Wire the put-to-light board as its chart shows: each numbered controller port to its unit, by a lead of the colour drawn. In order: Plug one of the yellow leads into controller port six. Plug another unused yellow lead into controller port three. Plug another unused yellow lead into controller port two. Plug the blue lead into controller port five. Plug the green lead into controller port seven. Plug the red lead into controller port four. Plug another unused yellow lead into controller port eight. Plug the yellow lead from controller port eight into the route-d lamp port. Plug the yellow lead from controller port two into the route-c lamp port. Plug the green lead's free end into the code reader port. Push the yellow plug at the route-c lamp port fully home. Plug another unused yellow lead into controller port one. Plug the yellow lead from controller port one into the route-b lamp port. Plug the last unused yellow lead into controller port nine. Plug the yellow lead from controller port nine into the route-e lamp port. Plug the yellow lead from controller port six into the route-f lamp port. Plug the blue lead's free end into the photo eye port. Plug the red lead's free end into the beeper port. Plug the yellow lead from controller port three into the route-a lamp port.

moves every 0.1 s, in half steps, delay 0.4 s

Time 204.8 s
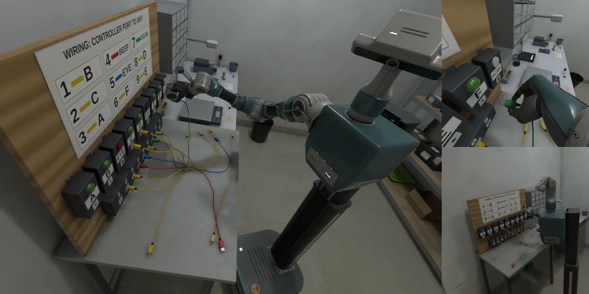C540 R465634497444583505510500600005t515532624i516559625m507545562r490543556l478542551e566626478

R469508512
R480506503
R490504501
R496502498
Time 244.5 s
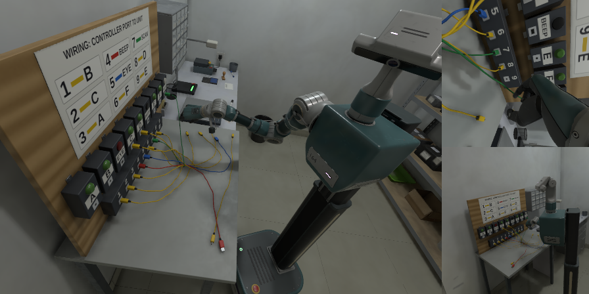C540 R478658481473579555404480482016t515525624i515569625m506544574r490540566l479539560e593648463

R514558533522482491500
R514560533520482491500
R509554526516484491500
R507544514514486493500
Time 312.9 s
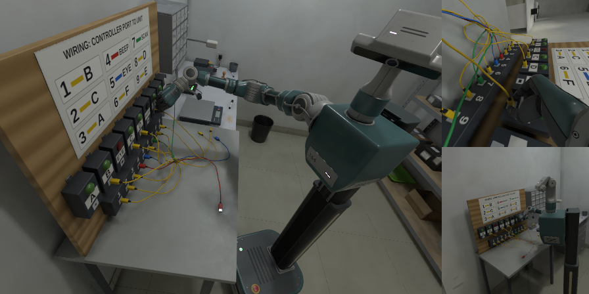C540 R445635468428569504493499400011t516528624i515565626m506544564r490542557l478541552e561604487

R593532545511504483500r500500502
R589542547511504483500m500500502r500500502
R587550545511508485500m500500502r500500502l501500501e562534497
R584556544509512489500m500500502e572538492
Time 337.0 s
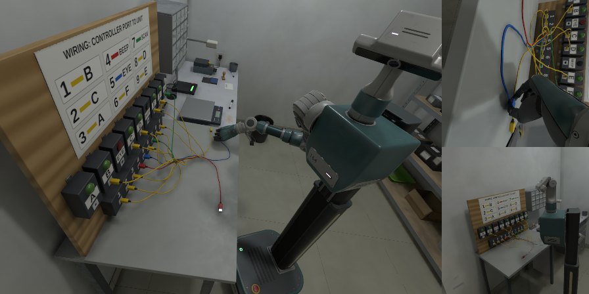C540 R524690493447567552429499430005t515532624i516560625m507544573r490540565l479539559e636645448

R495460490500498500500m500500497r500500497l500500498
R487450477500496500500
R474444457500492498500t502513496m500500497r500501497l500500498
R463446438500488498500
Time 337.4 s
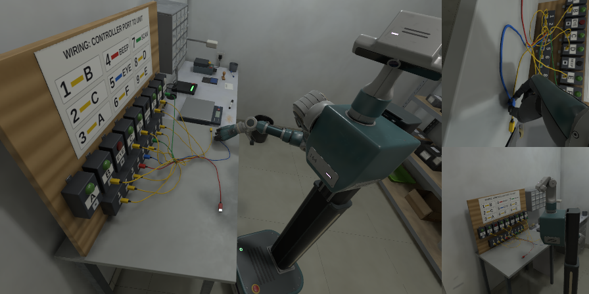C540 R524688493447567553429500430004t515533624i516560625m507544569r490540561l479540555e636644449

R454454424500486498500m500500497l500501498
R450458419502484498500e466514510
R448460419502484496500m500501498r499501499
R450462417502484496500
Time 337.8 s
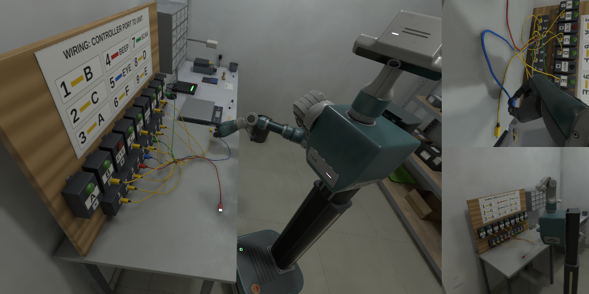C540 R519678486445567550433500426004t515533624i516560625m507544566r490541558l479540553e636642452

R450464417500482496500
R450462419500482496500m500500499r500501499l500501499
R450462419500482494500e431514522
R450462419502484496500e425516518
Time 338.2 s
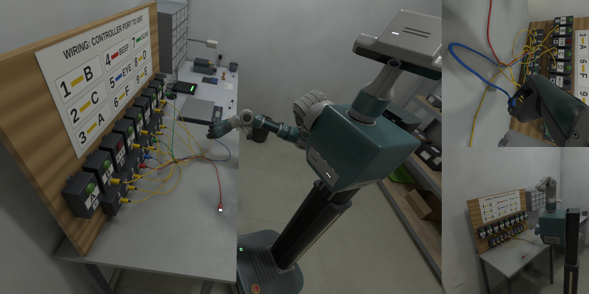C540 R510670471442568545440502420004t515533624i516560625m507545564r490541557l478541552e630644453

R450462417502484496500e421512518
R452462416500484496500e417508520
R452462418498484496500e413504515
R452464418498484498500e412504509
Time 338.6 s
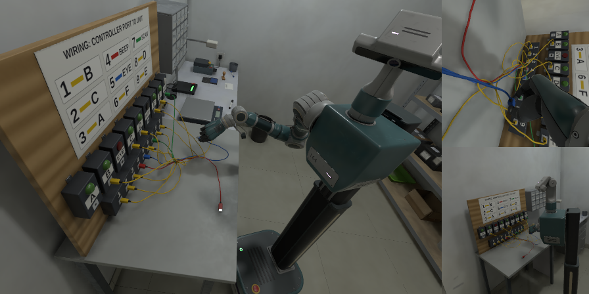C540 R498662452439570537452504413004t515533624i516560625m507545563r490542556l478542551e615648458

R452464418500484500500
R452464418498486500500
R452462418498488502500
R454462416498488502500e411500481
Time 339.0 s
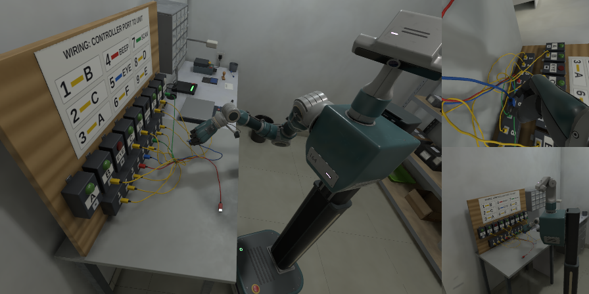C540 R487654435437571530462505408004t515533624i516560625m507545563r490542556l478542551e597649461

R454464416498486502500e412500473
R454464418496486502500
R454464418496488504500
R454462418496488504500
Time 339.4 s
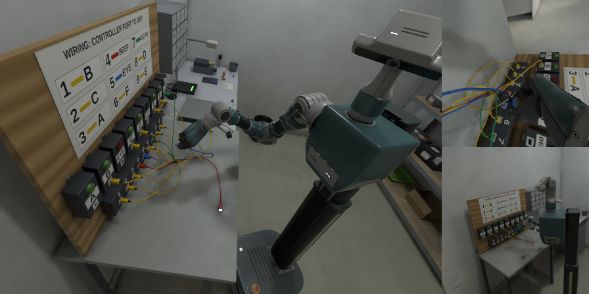C540 R477647418434571524470504405004t515533624i516560625m507545563r490542556l478542551e578649459

R454464416496488504500
R454466416496488504500e427490446
R452474416498488504500e433490441
R450482419498488504500e439486441
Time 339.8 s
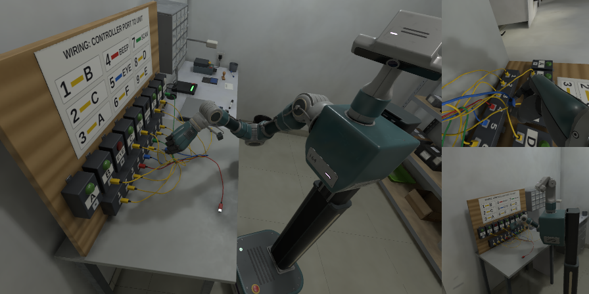C540 R468641403431571517478502403004t515533624i516560625m507545563r490542556l478542551e565648454

R448494433498488502500e449484451
R448504457
R455510480
R466510496
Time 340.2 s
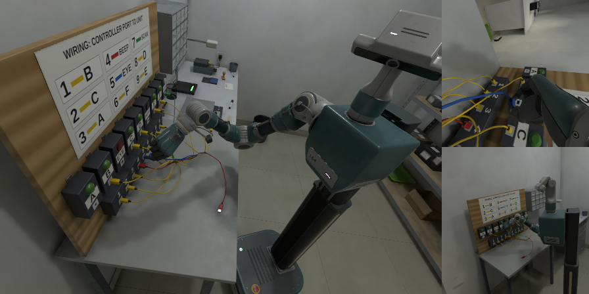C540 R456634384428569510487500401004t515533624i516560625m507545563r490542556l478542551e547645441

R480508501500498502500
R488504501
R494502500
R498500498
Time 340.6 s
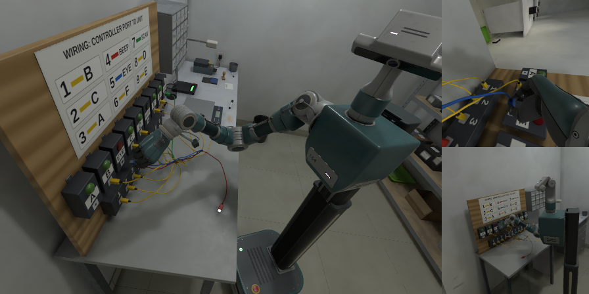C540 R446636378428569507490500400004t515533624i516560625m507545563r490542556l478542551e541643435

hold
hold
R502498500
hold
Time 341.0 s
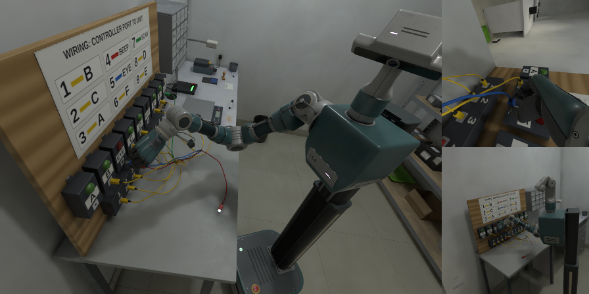C540 R444637378428569506491500400004t515533624i516560625m507545563r490542556l478542551e540642435

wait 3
R504498500
R506498500
hold
R504498498
hold
R502498498
R496498500500502500500
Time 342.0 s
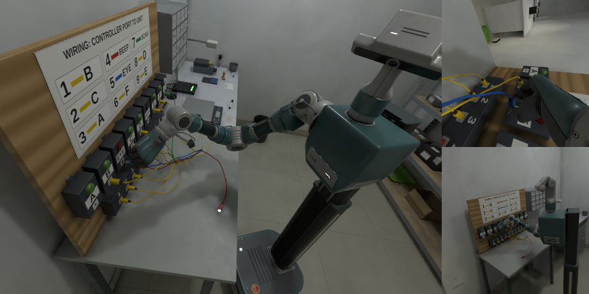C540 R444637378428569506491500400004t515533624i516560625m507545563r490542556l478542551e540642435

R490500501498502500500
R486500501
R486498501
R490496501
R494498500
R496498500
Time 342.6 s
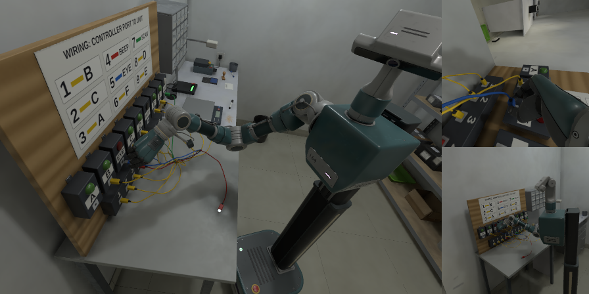C540 R443637379428569507490499400004t515533624i516560625m507545563r490542556l478542551e540642434

hold
R498500500
R498500500
hold
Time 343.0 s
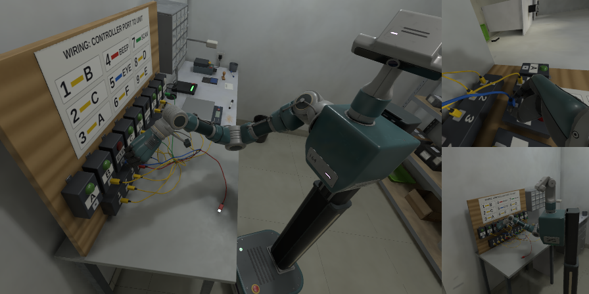C540 R440637379428569506490499400004t516533624i516560625m507545563r490542556l478542551e538641434

hold
R498500500t502520492i504481492r500501500
R496500502t502523491i504478491
R494498502t502524491i504476490
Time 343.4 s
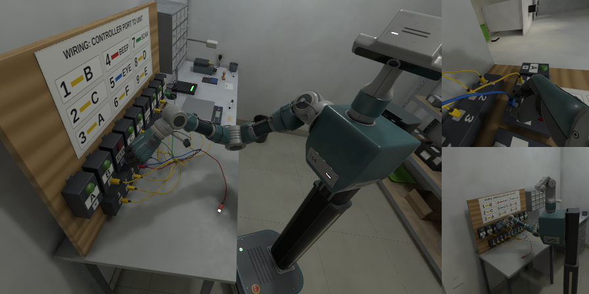C540 R440637379428569506490499400004t516533624i516560625m507545563r490542556l478542551e538641434

R494498502
R494500502
R494498502
hold
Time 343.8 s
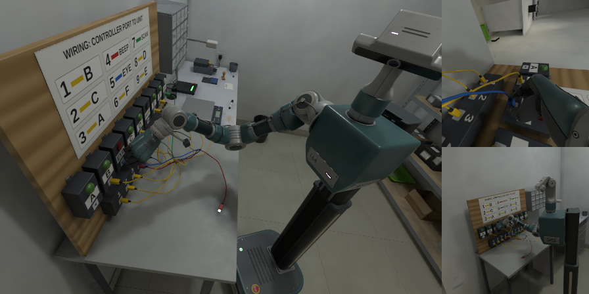C540 R440637379428569506491499400004t516534624i516559625m507545563r490543556l478542551e538641434

R494498502
hold
hold
R494500504t502529487i506471486
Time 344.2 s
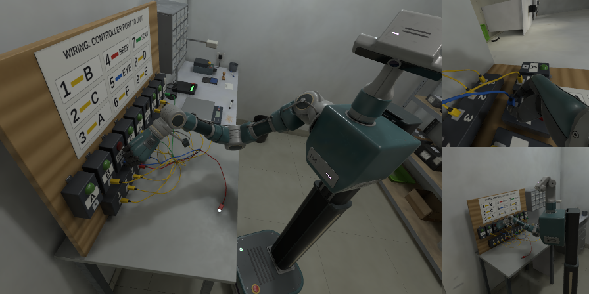C540 R439637379428569506491499400003t516534624i516559625m507545563r490543556l478542551e537640434

R492500506t502531486i506470485
Ri506469485
R492500504
R492500504
hold
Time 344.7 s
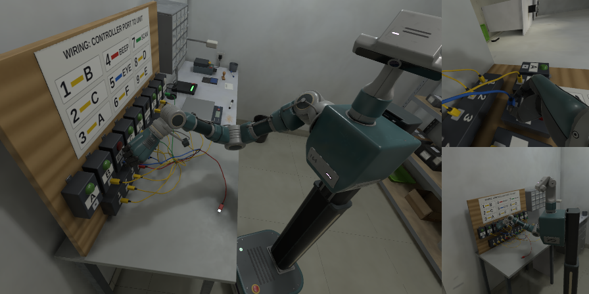C540 R439637379428569506491499400003t516534624i516559625m507545563r490543556l478542551e537640434

hold
R490500505
R488502507
hold
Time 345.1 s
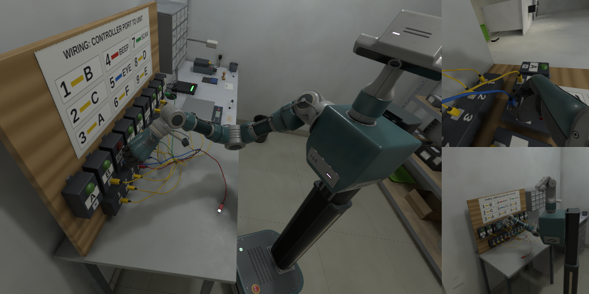C540 R439637379428569506491499400003t516534624i516560625m507545563r490543556l478542551e537640434

hold
hold
hold
hold
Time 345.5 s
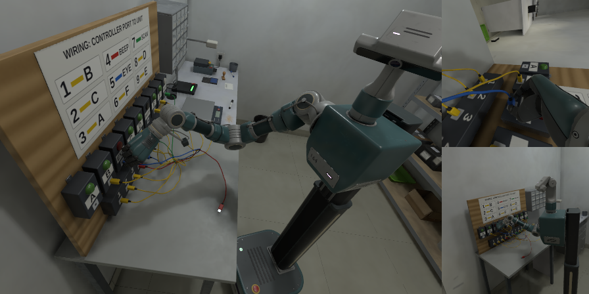C540 R438637379428569506491499400003t516535624i516560626m507545563r490543556l478542551e537640434

R492500506
hold
R492500506
R492500506
hold
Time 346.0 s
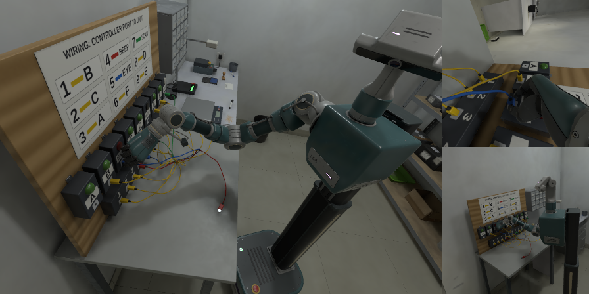C540 R438637379428569506491499400003t516535624i516560626m507545563r490543556l478542551e537640434

hold
R498498502t500515495i502483494
R502498498500500500500t500499500i500499500
Ri500501500
Rt500499500i500502500
R502498500t500499500i500502500
R506496498t500498500i500502500
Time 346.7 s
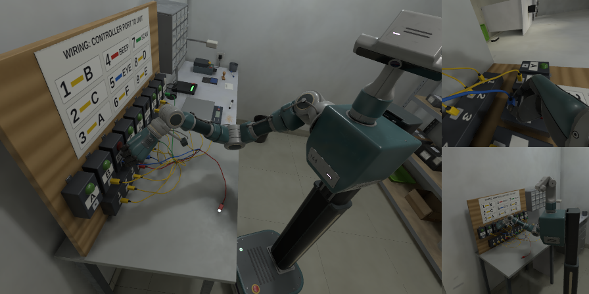C540 R438637379428569506491499400003t516534624i516560626m507545563r490543556l478542551e537640433

R516484497t500491500i500508499m500499504r500498503l500499503
R526470497t499492500i499507499r500497504
R532460496m500500506r500498506l501498506
R532460496i499501500m499500506r500500504l501499503e498498502
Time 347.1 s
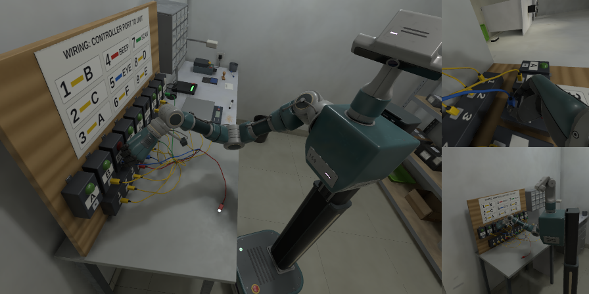C540 R437637380428569505491499400007t516532624i516563626m507545563r490543556l478542551e537640434

R526468497m499500506r500500503e498500498
R518478497m500500502r500500502l500500502
R512486497m500500502r500500502
R508490500m500500502r500500502
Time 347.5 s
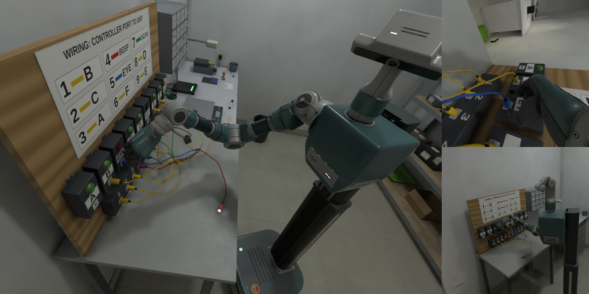C540 R442631379428569506491499400018t516524624i515570625m507544568r490540561l478540555e537639435

R506494498r500500502l500500502
R506494498m500500502
hold
Rr500500501
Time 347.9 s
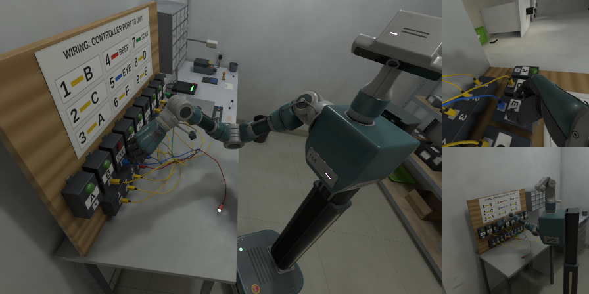C540 R445627379428569505491498400018t516524624i515570625m506544572r490541564l478540558e536639435

hold
hold
hold
R502500498e504496502
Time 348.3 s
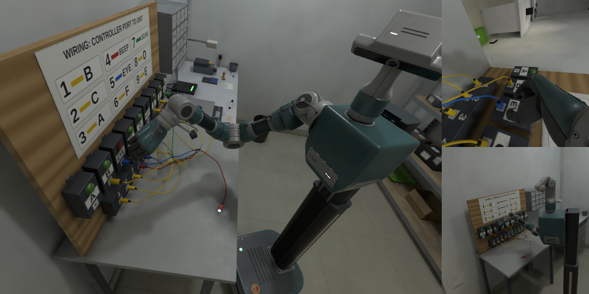C540 R446626379428569505491499400018t515524624i515570625m506544574r490540566l478540559e536639435

Re510488501
Re516482501
Re518480503
Re518478503
R504500500e516478503
Re514480501
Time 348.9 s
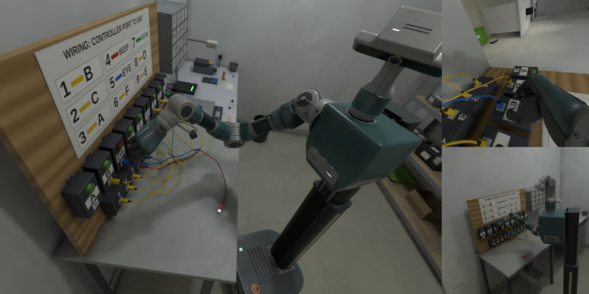C540 R445626379428569505491499400018t515524624i515570625m506544574r490540566l478540559e538637435

Re510484501
R502498498
hold
hold
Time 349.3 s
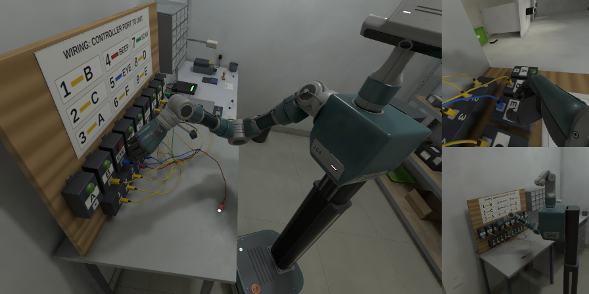C540 R446626379428569506491499400018t515524624i515570625m506544574r490540566l478540559e541633435

hold
hold
R514500499496504498500
R526504499492510494500
R538510498485516491500
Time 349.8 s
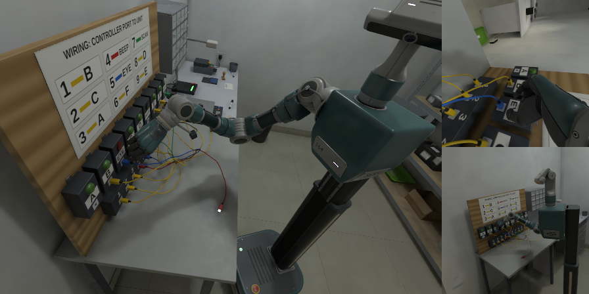C540 R445627379428569506491499400018t515524624i515570625m506544574r490540566l478540559e542632435

R546514498481520489500
R554522497481524487500
R558524497483528485500
R558524495489534485500
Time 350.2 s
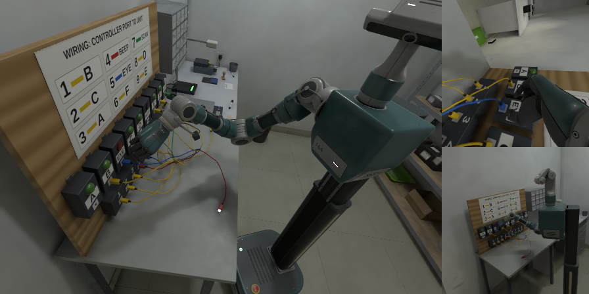C540 R450628379431572506485493401018t515524624i515570625m506544574r490540566l478540559e545634435

R556524495493536484500e544532462
R552524493499536486500e540528456
R548522493503538488500
R546520494507538490500
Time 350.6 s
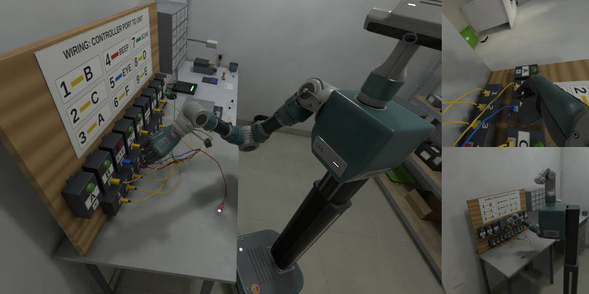C540 R461633379440580510465485408018t515524624i515570625m506544574r490540566l478540559e555641432

R546520494507538490500
R544520494508538492500e513508479
R544520494510538493500e506504492
R544520496510538495500e500500502
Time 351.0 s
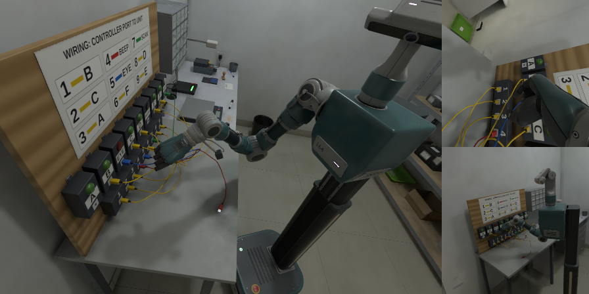C540 R471638378452584524441489420018t515524624i515570625m506544574r490540566l478540559e562646423

R546522496508538496500e502500496
R546522496506540498500e502500500
R550524495502540500500e510504493
R554526497496538502500
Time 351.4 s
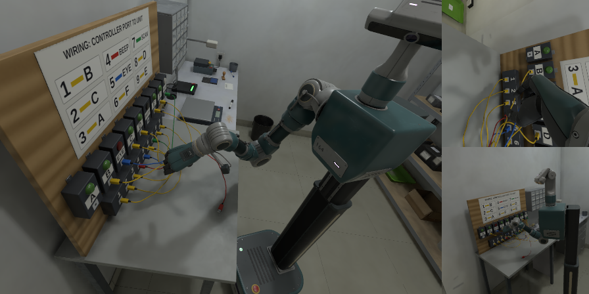C540 R480643378465585540421497438018t515524624i515570625m506544574r490540566l478540559e565648420

R558528497490536505500
R558528499484534507500
R558528501478530507500e566514501
R554526503470522508500e556508531
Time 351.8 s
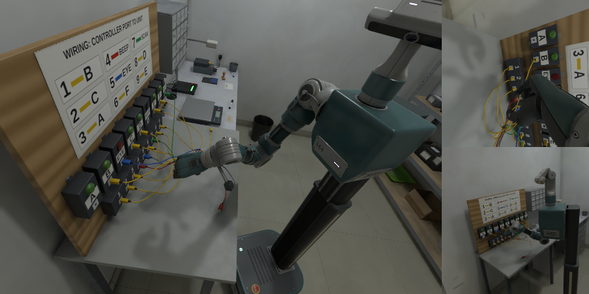C540 R490648378478584549408498462018t515524624i515570625m506544574r490540566l478540559e568649419

R552524503466516508500e545500556
R546522504464512508500e551498557
R544522504462510508500e567496547
R542522502462508506500
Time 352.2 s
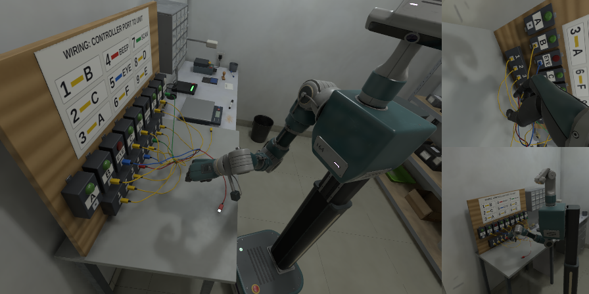C540 R501653378483589542402490481018t515524624i515570625m506544574r490540566l478540559e578652418

R540520504462506504500
R538518504462504504500
R536520506460504504500
R536520506460504502500
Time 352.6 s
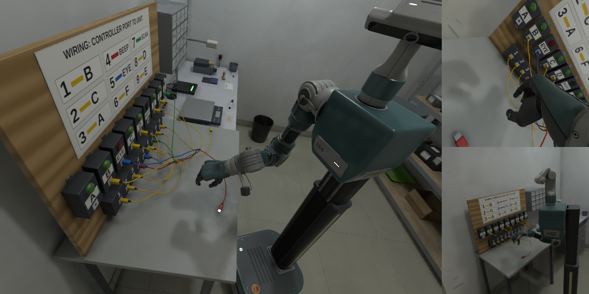C540 R511659378480597516402481495018t515524624i515570625m506544574r490540566l478540559e593651430

R538520504460504500500
R538522504462504498500
R540524504462506498500
R542526504462508496500
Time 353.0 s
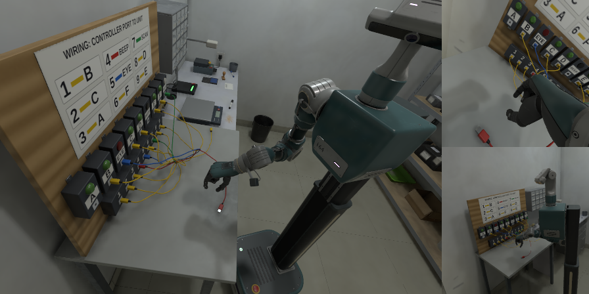C540 R518663379478597490402478503018t515524624i515570625m506544574r490540566l478540559e609647439

R546528502462510494500e567458524
R546528502466514492500e565460511
R544530502471516489500e562466495
R532532500477516489500
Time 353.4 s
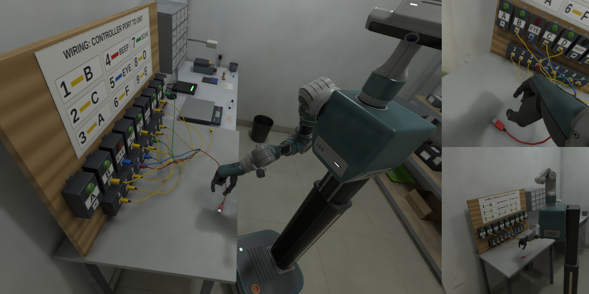C540 R526668379479591465402482512018t515524624i515570625m506544574r490540566l478540559e624640446

R518532499481514491500e526488491
R506528500488512493500e510496495
R502520500494508494500
R500512498496504496500
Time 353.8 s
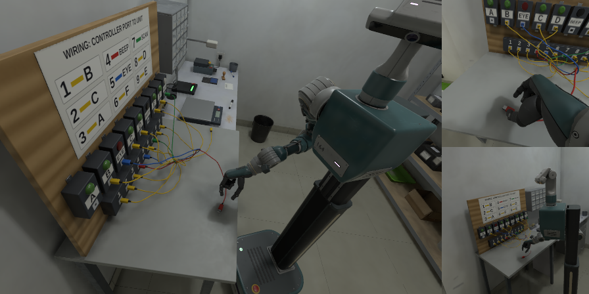C540 R535673379480583448403493525018t515524624i515570625m506544574r490540566l478540559e636633446

R500508498498502498500
hold
R500502498500502500500
R500502498
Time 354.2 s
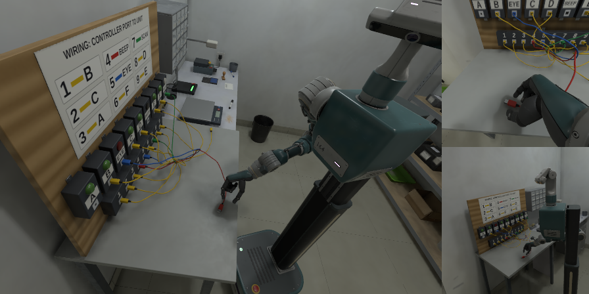C540 R535678379480580444405499531018t515524624i515570625m506544574r490540566l478540559e638633445

hold
hold
hold
hold
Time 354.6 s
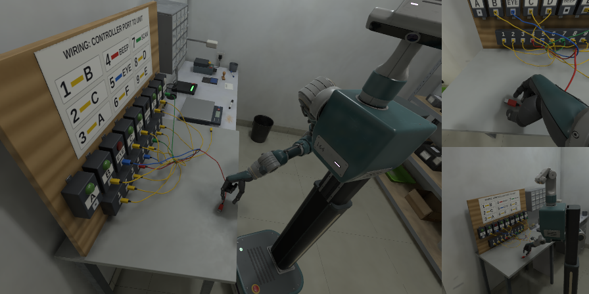C540 R535678379480580443405499532018t515524624i515570625m506544574r490540566l478540559e638633444

hold
R498502496
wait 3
R490512499500502500500
R478524499
R472534497500504500500e470520502
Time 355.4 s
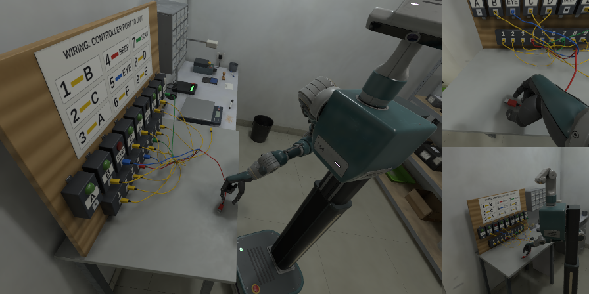C540 R535679379480580443405499532018t515524624i515570625m506544574r490540566l478540559e638633444

R472536497500504500500e464518508
R480534499e474514505
R490528499e488508499
R498522498
R500514498
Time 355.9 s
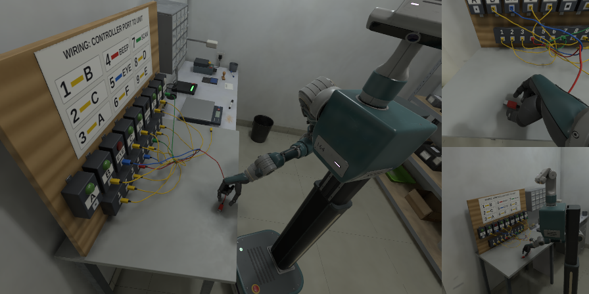C540 R532683379479580444406499534018t515524624i515570625m506544574r490540566l478540559e635635443

hold
R500504500
hold
R500502498
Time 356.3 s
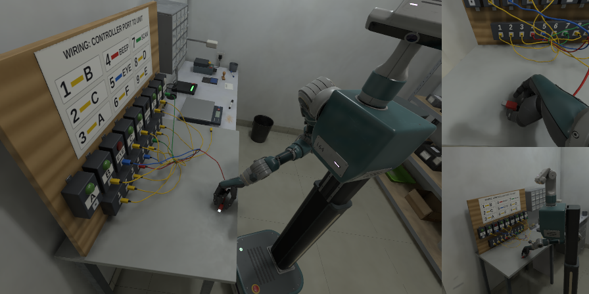C540 R529689378478580444406499535018t515524624i515570625m506544574r490540566l478540559e631638443

hold
hold
hold
Rt499504500i500495500
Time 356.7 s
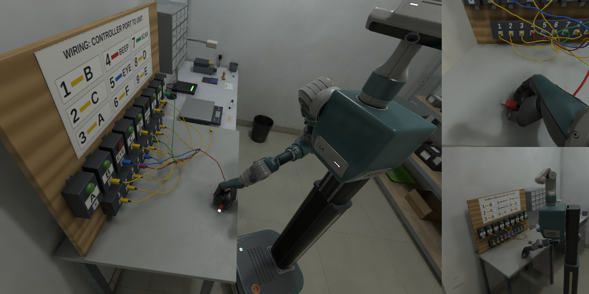C540 R529690379478580444406499535018t515524624i515570625m506544574r490540566l478540559e631638443

hold
Ri500495500
Rt500503500i500495500
Rt500503500i500495500
Rt500503500i500495500
Rt500503500i501495500
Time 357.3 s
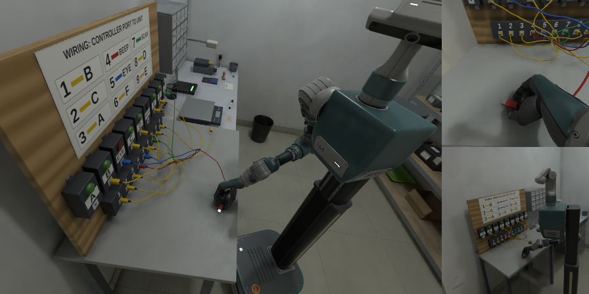C540 R529690379478580444406499535012t515527624i515566625m506544574r490540566l478540559e631638442

Rt500503500i500495500
Rt500499500i500499500
Rt501505499i501494498m500500499r500500499
Rt501510497i502489496m500500497r500500497l501500498
